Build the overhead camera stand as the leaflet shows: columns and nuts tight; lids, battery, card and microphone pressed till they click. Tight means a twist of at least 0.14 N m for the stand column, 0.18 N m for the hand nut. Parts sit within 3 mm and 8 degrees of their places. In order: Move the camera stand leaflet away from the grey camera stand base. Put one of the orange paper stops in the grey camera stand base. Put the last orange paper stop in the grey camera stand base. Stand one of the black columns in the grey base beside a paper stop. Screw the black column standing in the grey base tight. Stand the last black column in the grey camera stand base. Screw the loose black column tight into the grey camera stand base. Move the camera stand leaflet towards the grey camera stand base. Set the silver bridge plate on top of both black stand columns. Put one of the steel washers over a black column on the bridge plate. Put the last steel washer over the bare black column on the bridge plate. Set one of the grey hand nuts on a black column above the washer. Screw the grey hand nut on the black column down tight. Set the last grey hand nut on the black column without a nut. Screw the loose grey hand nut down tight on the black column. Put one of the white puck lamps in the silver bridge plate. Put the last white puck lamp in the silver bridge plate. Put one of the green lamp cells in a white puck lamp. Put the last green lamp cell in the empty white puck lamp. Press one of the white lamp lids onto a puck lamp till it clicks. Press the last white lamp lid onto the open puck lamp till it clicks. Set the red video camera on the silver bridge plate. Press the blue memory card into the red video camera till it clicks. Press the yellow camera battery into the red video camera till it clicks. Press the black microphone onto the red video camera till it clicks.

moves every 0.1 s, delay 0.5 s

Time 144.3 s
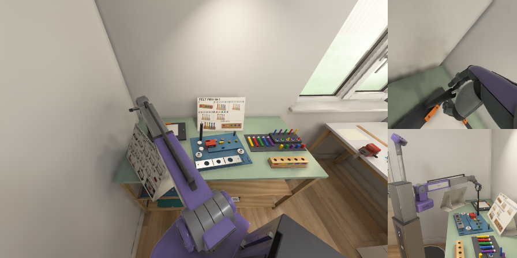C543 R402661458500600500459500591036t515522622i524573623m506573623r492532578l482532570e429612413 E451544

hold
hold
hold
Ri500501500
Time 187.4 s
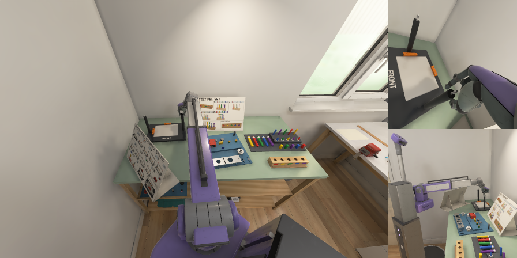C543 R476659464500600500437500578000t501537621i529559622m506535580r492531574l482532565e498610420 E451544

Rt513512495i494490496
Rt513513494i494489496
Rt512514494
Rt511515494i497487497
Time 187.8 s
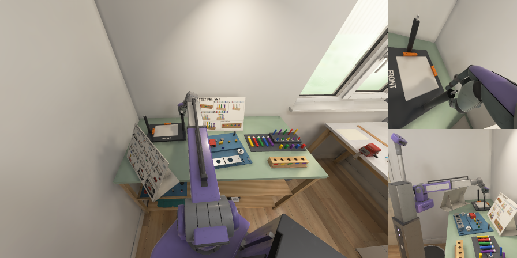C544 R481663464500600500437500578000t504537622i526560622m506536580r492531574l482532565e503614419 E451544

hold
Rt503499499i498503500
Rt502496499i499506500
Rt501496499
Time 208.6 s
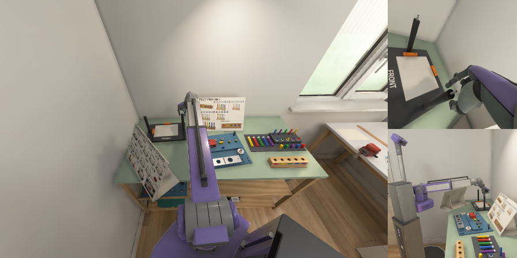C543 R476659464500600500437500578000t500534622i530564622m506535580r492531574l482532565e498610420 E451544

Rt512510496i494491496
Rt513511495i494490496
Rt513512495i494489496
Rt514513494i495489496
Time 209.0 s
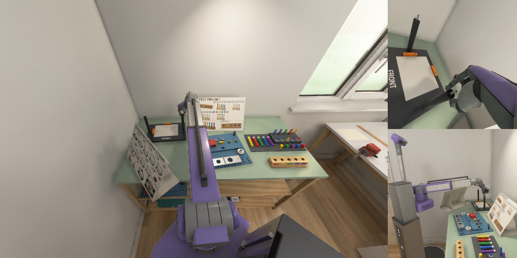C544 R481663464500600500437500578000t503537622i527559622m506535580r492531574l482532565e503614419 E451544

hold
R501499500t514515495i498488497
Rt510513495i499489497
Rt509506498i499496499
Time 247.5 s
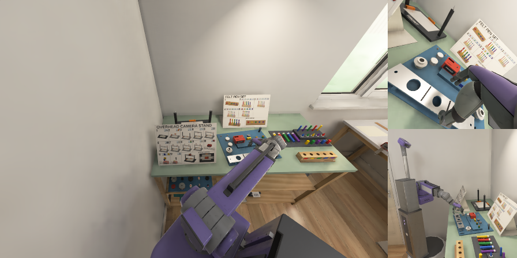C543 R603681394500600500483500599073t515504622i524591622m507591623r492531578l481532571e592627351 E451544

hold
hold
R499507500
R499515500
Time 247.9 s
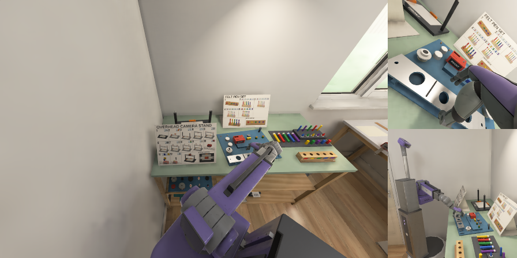C543 R603692394500600500483500599073t515504622i524591622m507591623r492531578l481532571e592637351 E451544

R499517500
R499513500
R499508500
hold
hold
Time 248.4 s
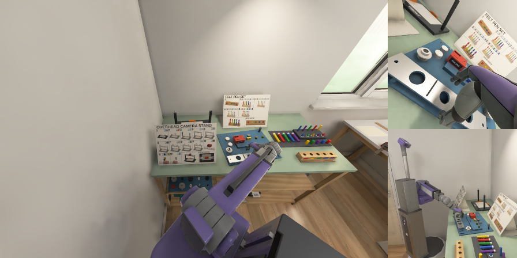C543 R603693394500600500483500599073t515504622i524591622m507591623r492531578l481532571e592638351 E451544

hold
Rt500503500i500493501m500497500
Rt500505500i500491501m500495500
hold
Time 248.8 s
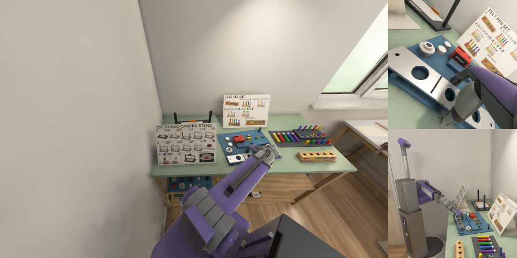C543 R603699394500600500483500599073t515504622i524591622m507591623r492531578l481532571e592643351 E451544

Rt500503500m500495500
Rt500502500i500498500m500495500
Rt500502500m500495500
Rt500503500i500503500m500495500
Rt500504500m500494500
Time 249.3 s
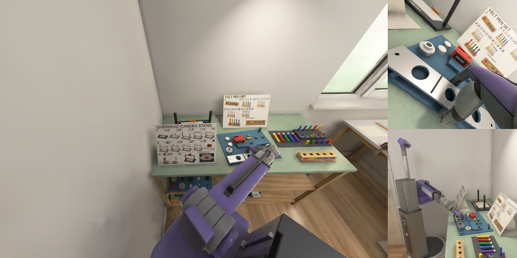C543 R603699394500600500483500599064t515507622i524584623m507588623r492531578l481532571e592643352 E451544

Rt500505500m500500499
Rt500507499i499498500m500496499
Rt501521496i499490500m499488497r500499497l502500497
Rt503533491i499484499m499481495r500499496l502499496
Rt503535490i499484499m499479494r500499496
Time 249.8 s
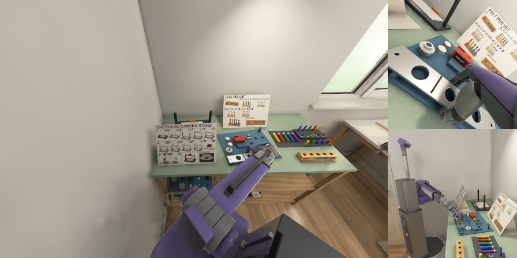C543 R603699394500600500483500599057t515511622i524584623m507582623r492531578l481532571e592643352 E451544

Rt503535490m500478495r500499496l502499496
Ri499485499r500499496l502500496
Rt503535489r500499496l501500496
Rm499478494r500499496l501500496
Rr500499496l501499501
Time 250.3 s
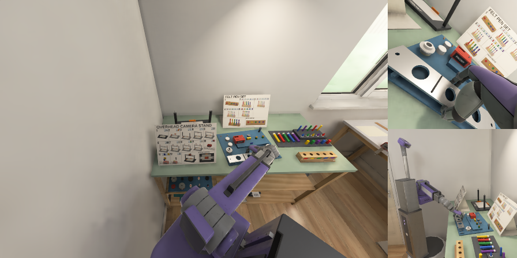C543 R603699394500600500483500599052t515514622i524581623m506581623r492530575l482531567e592643351 E451544

hold
Rl501499503
hold
hold
hold
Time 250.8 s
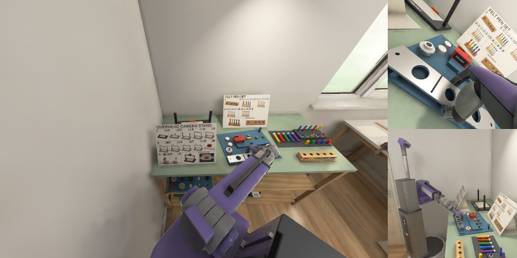C543 R603699394500600500483500599052t515514622i524581623m507581623r492528570l483531561e592643352 E451544

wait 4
R499489500
R498479503
R491471513
R483469525
R476469536
R472473541500501500500
R468476542
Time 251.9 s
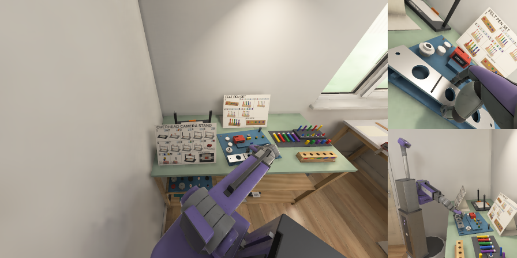C543 R603697394500600500483500599052t515514622i524581623m507581623r492528570l483529562e592642351 E451544

R465477540
R462476538501501500500
R460477535
R458476533
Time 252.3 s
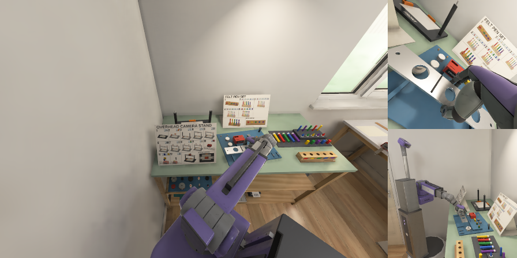C543 R596685405500600500483500599052t516514622i524581623m507581623r492528570l483529562e588633359 E451544

R457477531
R457477530501501500500
R456477529
R455476528501501501500
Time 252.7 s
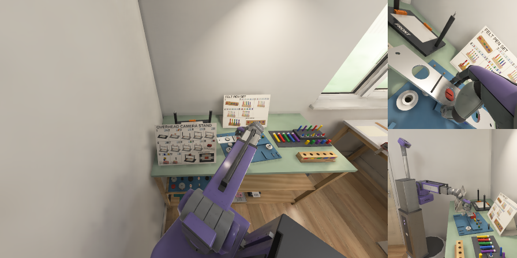C543 R581676422500600499485501599052t516514622i524581623m507581623r492528570l483529562e576625373 E451544

R454476528
R454476527
R454477526500501500500
R454477526
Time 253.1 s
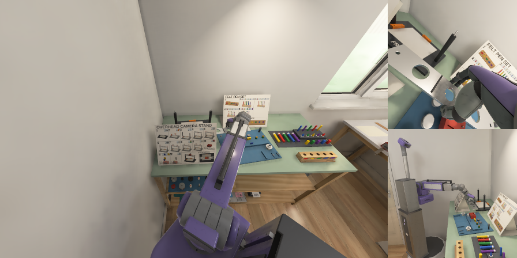C543 R564667435501600500486500599052t516514622i524581623m507581623r492528570l483529562e562618384 E451544

R454477526
R453476526
R454477525501501501500
R453476526
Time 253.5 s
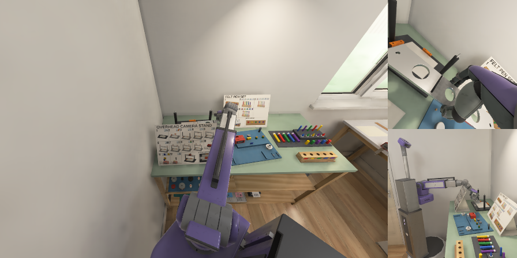C543 R545658446500600500487500599052t516514622i524581623m507581623r492528570l483529562e547610394 E451544

R453477526
R453479526500501500500
R454483525
R462496521
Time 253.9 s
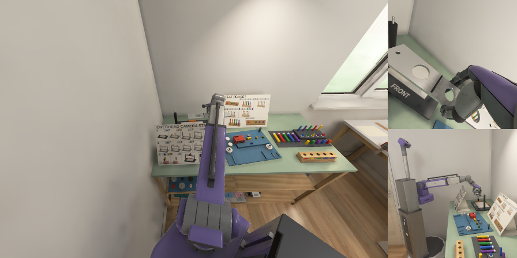C543 R526649457500600499488501599052t516514622i524581623m507581623r492528570l483529562e531603404 E451544

R471508515
R484516508
R494517502
R500510499501501500500
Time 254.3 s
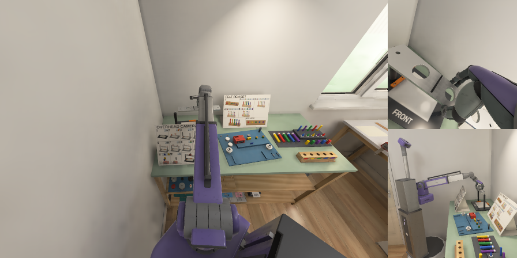C543 R507641468500600499489501599052t516514622i524581623m507581623r492528570l483529562e515595415 E451544

R501503498
hold
hold
hold
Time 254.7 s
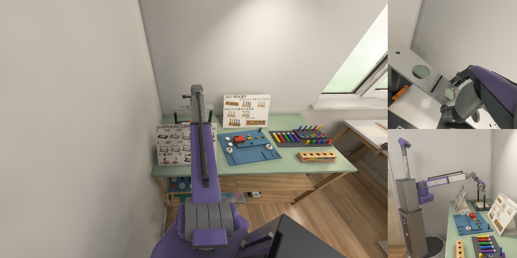C544 R500651471500600499490501599052t516514622i524581623m507581623r492528570l483529562e507603419 E451544

hold
hold
R501497498
hold
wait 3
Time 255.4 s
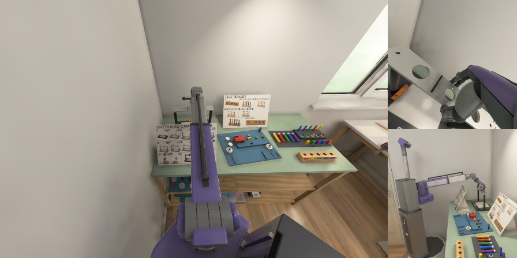C543 R497647474500600500490500600052t516514622i524581623m507581623r492528570l483529562e504600421 E451544

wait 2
R500499499
R500501499499499500500
R501503500
R501503500
R500503499
R500503499
R500503499
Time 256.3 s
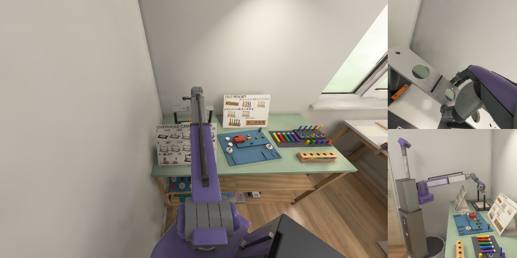C543 R497647473500600500490500600052t516514622i524581623m507581623r492528570l483529562e504600421 E451544

R500503499
R500503498
R500504499
R500504499
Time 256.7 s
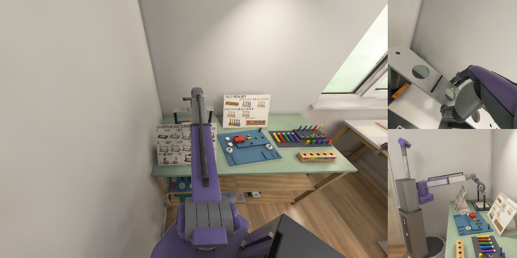C543 R497649474500600499489501599052t516514622i524581623m507581623r492528570l483529562e505601422 E451544

R500503499
R500503499
R500503499
R500502499
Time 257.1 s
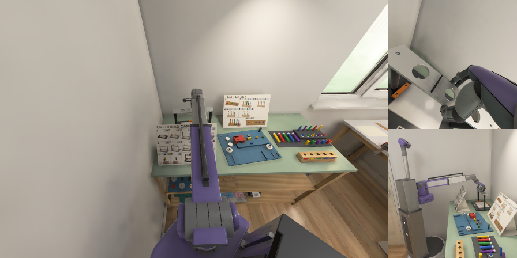C543 R497652474500600499489501599052t516514622i524581623m507581623r492528570l483529562e505603422 E451544

hold
hold
R500501499t501518496i499492500m500489498r500500499l500500501
Rt500499500i500499500m500499500r500500499l500500499
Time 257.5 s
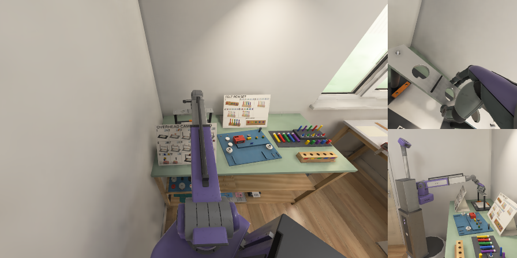C543 R497654474500600499489501599052t516514622i524581623m507581623r492528570l483529562e505605422 E451544

Ri500501500m500501500r499500500l501500500
Rr499500500l501500500
Rt500499500i500501500m500501500r500500501
Rr501500500
Rt500496500i500505500m500505500l500500501
Rt500492500i500509499m500507500r499501502l500500503
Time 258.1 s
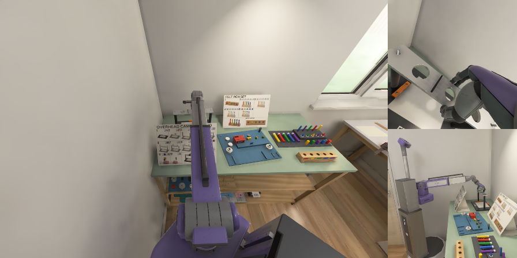C543 R497655474500600499489501599055t516513622i524583623m507583623r492528570l483529562e505606422 E451544

Rr499502505l499502505
Rt500496500r499502505
Ri499500500r499502504l500501503
Ri500498501l500501502
R500495499r500501502l500501502
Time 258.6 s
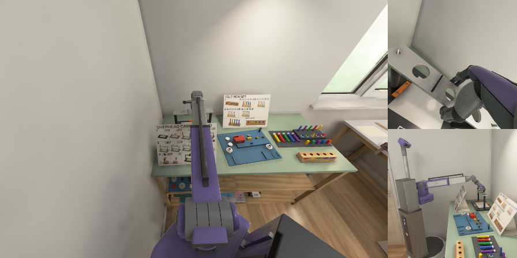C543 R497655474500600499489501599060t516511622i524585623m507585623r493528571l483529562e505606422 E451544

R500488499l500501502
R500482499t500501500l500501502
R500479499l500501502
R500484499
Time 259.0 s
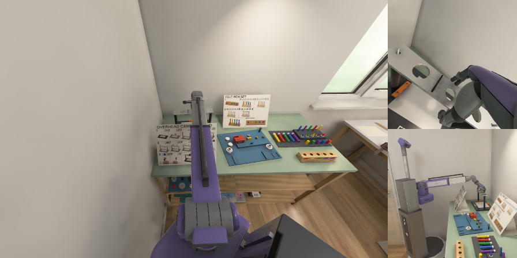C543 R497655474500600499489501599073t515504622i523592622m507591623r491531577l482530567e505606422 E451544

R500491500
hold
hold
hold
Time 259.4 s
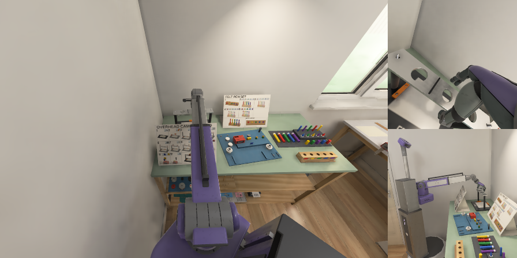C543 R497650474500600499489501599072t515504622i524591623m507591623r492531578l482532570e505603422 E451544

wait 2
Rt500498500i499502500m499495499
Rt499494500i496506498m498480496
Rt499489500i494510497m498464486
Rt500488500i494510497m500457472
Ri495507497m501470472
Rm501484480
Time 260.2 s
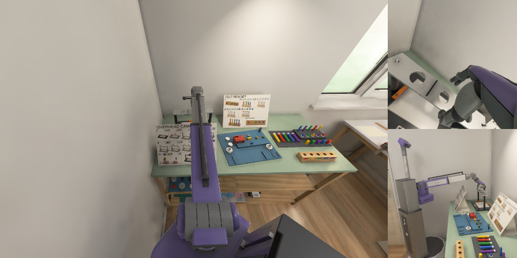C543 R497647474500600499489501599071t515504622i524591623m507591623r492531578l482532570e505600422 E451544

Ri499501499m501494490
Rm501497495
R502497498t500502500i500499501
R509487495t500505500i500496502m500499499
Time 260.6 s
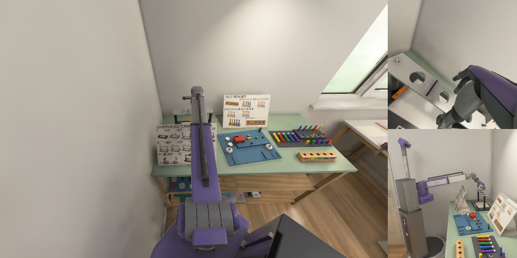C543 R497647474500600499489501599068t515494623i518600620m505553609r492531578l482532570e505600422 E451544

R518478491500499500500t500508500i500493503
R533481485t500510500i500491503
R546490479t500509498i500491501
R552501476t500510493i500490494
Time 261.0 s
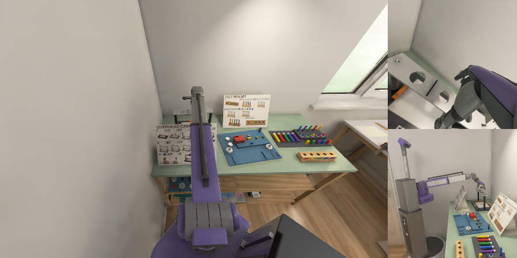C543 R497647474500600499489501599065t515490622i515603618m506537588r492531578l482532570e505600422 E451544

R552507476500499500500t500510488i500490489
R553511476t500508488i501490485
R552512476t501509490i501490489
R552512476t501509493i501490494
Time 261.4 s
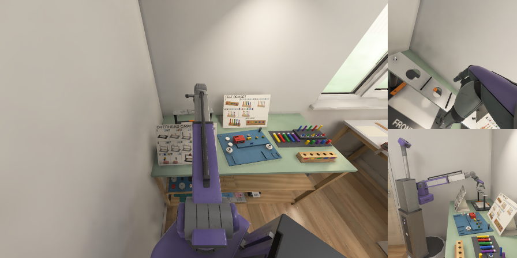C544 R508647468501600499489501599053t515499622i515596621m506536587r492531578l482532570e514600416 E451544

R552512477t501510495i501490498
R552513477t501510498i501490500
R552513476500499500500t501510499i502490499
R552513476t501509500i501495500
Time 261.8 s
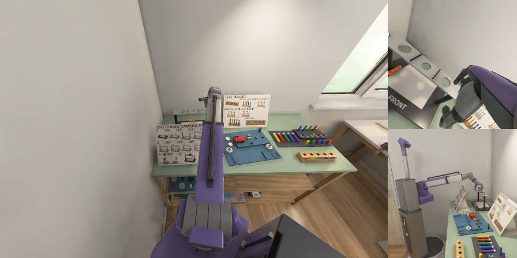C543 R526643461500600499487501599033t516512611i516582611m506536587r492531578l482532570e529597410 E451544

R552512476t500502500i500499499
R551512476t500502498i501493497m500499497r500499497l501500498
R551513476t500496500i500498500m500501500r500500499l500500501
R552513477500499499500t500500501m500500501
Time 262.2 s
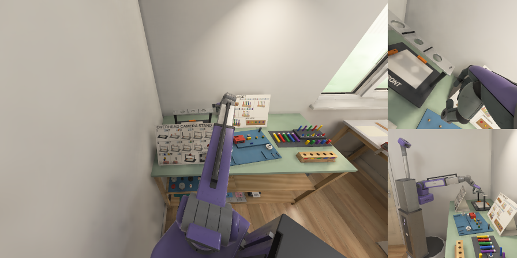C543 R547649452500600499488501599014t517524604i517570605m506536587r492531578l482532570e547601401 E451544

R552513477t500501500i500499500m500500501l500500501
R552512476t500508497i501493497m500499497r500499497l501500498
R552512476t500502500i500501500m500501500r499500500l501501500
R551512477m500501501r500500501
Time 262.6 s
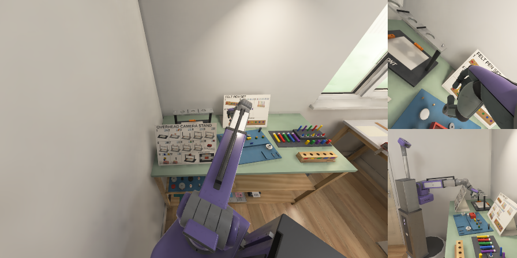C543 R569654442500600500486500599004t518531604i518563604m506536586r492531578l482532570e565606393 E451544

R550513477
R550513477499499500500l500500501
R551512477
R552512477
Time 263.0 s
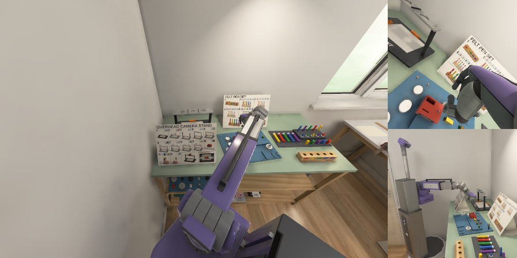C543 R591660433500600500486500599000t518533603i519559603m506536586r492531577l482532570e584611385 E451544

R551513476500500499500
R551514476
R549515477
R549518478500499499500
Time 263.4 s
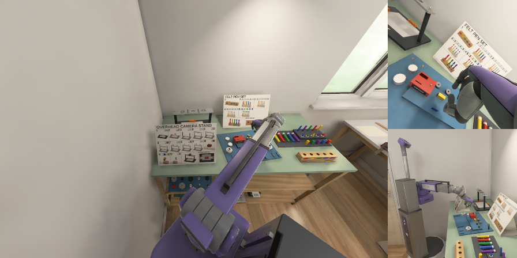C543 R612665424500600500485500599002t518533604i519562604m506537587r492531578l482532570e602615378 E451544

R548520478
R546524479
R541530481
R527537487500500500500
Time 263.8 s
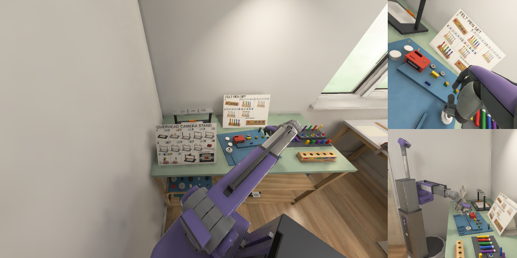C543 R633671414500600500484500599002t518533604i519562604m506537587r492531579l482532570e622620371 E451544

R511539495500499500500
R502534498
R499525499
R498512500
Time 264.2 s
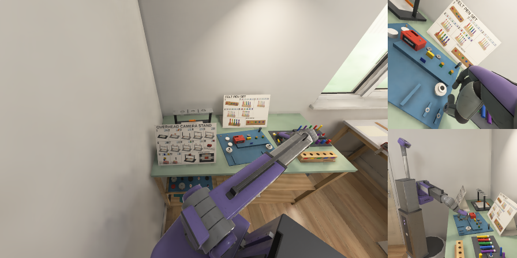C543 R653680405500600500483500599002t518533604i519562604m506537587r492531579l482532570e641628365 E451544

R498503501
hold
hold
hold
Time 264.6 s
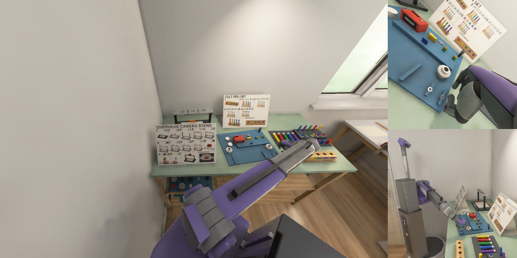C543 R661695402499600500482500598002t518533604i519562604m506537587r492531579l482532570e648641363 E451544

hold
R498499500
hold
hold
hold
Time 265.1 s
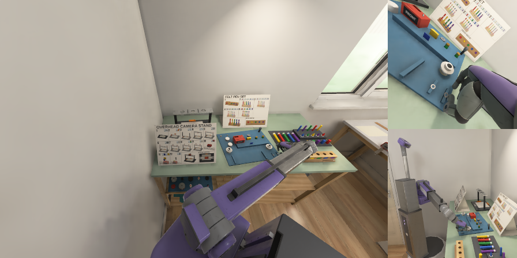C543 R661699402500600500482500598002t518533604i519562604m506537587r492531579l482532570e648644363 E451544

R498499500
hold
hold
hold
R499498500
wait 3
R498504500
R498509500
R499511500
R499509500
R499507500
R498505500
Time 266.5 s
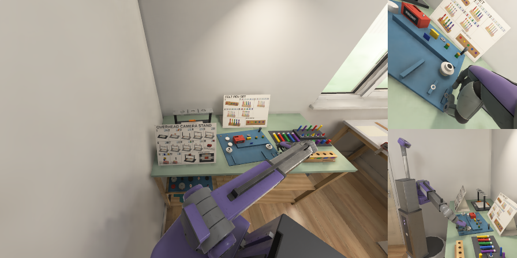C543 R661699402500600500482500598002t518533604i519562604m506537587r492531579l482532570e648644363 E451544

hold
R499501499
Ri499501501
hold
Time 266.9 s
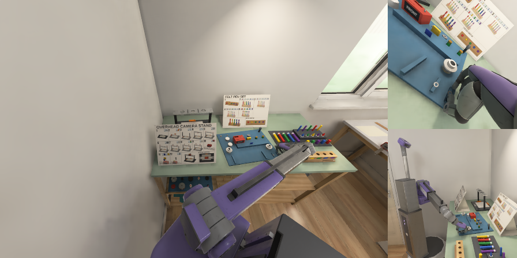C543 R661703402500600500482500598002t518533604i519562604m506537587r492531579l482532570e648648363 E451544

hold
Rt500503500i500498501
Rt500505500i500496500
hold
Rt500503500i501496500
Ri501496500
Rt500502500i501496499
Rt500499499i500499499r500500499
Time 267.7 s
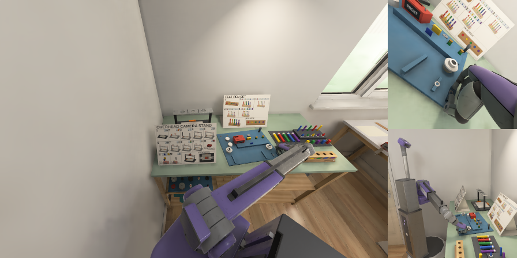C543 R661704402500600500482500598001t517533604i518562604m506537587r492531579l482532570e648649363 E451544

Rt500501498i500497498m500498497r500499496l501500498
Rt500503498i500496498m500498496l502499496
Ri501496498m500498496r500499496
Rt501504498i501495498m500498496r500499496l502499496
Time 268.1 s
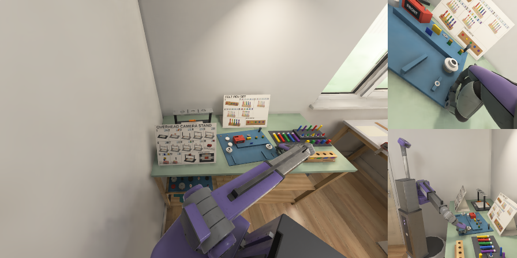C543 R661704402500600500482500598000t518538604i519558604m506537587r492531579l482532570e648649363 E451544

Rm500498496r500499496l501499496
Rm500499496r500499496l501499496
Rm500499496r500499496l501499496
Rm500499496r500499496l501500497
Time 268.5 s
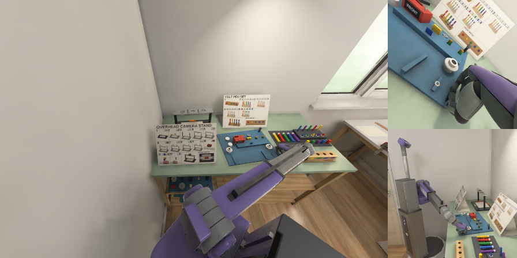C543 R661704402500600500482500598000t517537603i519557603m506535584r492531576l482532568e648649363 E451544

Rm500499496r500499496l500500497
Rm500499496r500499496
R499498500m500499496r500500496l500501498
R498490500
